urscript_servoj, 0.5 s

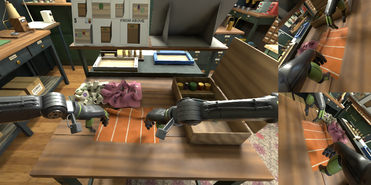R joints 94 43 -109 122 54 -47 53, 426 -54 56, 0 0 -100, 74 68 0, 36, tips 15 21 124, 21 72 125, 4 73 125, -12 73 122, -28 75 109. L joints 108 58 -124 118 77 -33 18, 442 184 56, 1 1 -100, -67 74 0, 36, tips 15 -21 124, 21 -72 125, 4 -72 125, -13 -73 122, -27 -75 109. Torso joints 356. Base. Head 0 40. Camera 108 14 538, 76 -1 -65, 0 -100 1
servoj([1.6454, 0.7466, -1.9024, 2.1333, 0.9401, -0.8221, 0.9174]) # right
rq_move(159) # right
set_thumb([0.015, 0.021, 0.124]) # right
set_index([0.021, 0.072, 0.125]) # right
set_middle([0.004, 0.073, 0.125]) # right
set_ring([-0.012, 0.073, 0.122]) # right
set_little([-0.028, 0.075, 0.109]) # right
servoj([1.8792, 1.0100, -2.1711, 2.0674, 1.3392, -0.5807, 0.3117]) # left
rq_move(159) # left
set_thumb([0.015, -0.021, 0.124]) # left
set_index([0.021, -0.072, 0.125]) # left
set_middle([0.004, -0.072, 0.125]) # left
set_ring([-0.013, -0.073, 0.122]) # left
set_little([-0.027, -0.075, 0.109]) # left
set_torso([0.356])
set_base([0.000, 0.000, 0.0000])
set_head([-0.0007, 0.6994])

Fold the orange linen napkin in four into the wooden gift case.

servoj([1.5955, 0.7195, -1.9355, 2.1042, 0.8554, -0.8021, 0.9575]) # right
set_thumb([0.015, 0.021, 0.125]) # right
set_index([0.021, 0.073, 0.125]) # right
set_middle([0.004, 0.072, 0.126]) # right
set_little([-0.028, 0.074, 0.109]) # right
servoj([1.7829, 1.0112, -2.1536, 2.0704, 1.2081, -0.5556, 0.3857]) # left
rq_move(160) # left
set_index([0.021, -0.072, 0.126]) # left
set_middle([0.004, -0.073, 0.125]) # left
set_base([0.000, 0.000, 0.0001])
